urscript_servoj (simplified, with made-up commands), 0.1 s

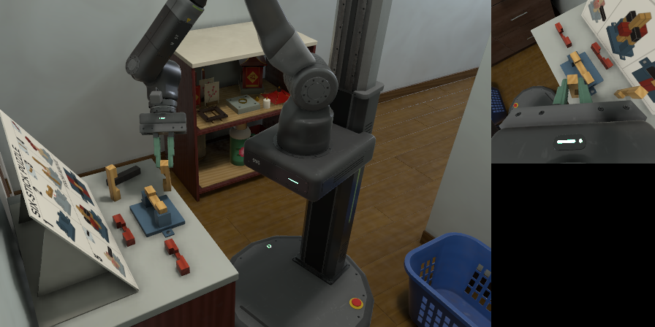R joints 40 40 103 54 51 51, 413 -161 122, 41 47 -78, 75 -66 -1, 18. Torso joints 482. Camera 960 600 738, -62 -56 -55, -68 73 3
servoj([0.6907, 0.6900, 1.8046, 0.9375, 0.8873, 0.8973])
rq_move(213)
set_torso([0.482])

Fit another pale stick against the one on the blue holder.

servoj([0.6739, 0.7546, 1.7075, 0.8194, 1.0842, 0.7746])
rq_move(255)
